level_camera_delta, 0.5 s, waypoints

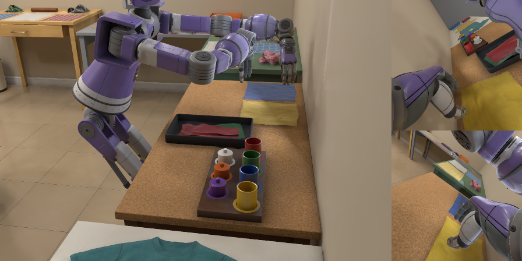R 189 573 1696, 0 100 2, 19 -2 98, 48, tips 15 16 124, 21 78 125, 4 78 125, -13 79 122. L 365 574 1657, 0 100 -3, 1 3 100, 48, tips 15 -15 124, 21 -78 125, 4 -79 125, -13 -79 122. Base. Camera 1541, -1 44 90, 100 2 0

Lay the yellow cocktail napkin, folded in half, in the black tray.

R498499501500500500501t500500500i500500500m500500500r500500500 L498498501500500500499t500501500i500500500m500501500r500500500 B535506500
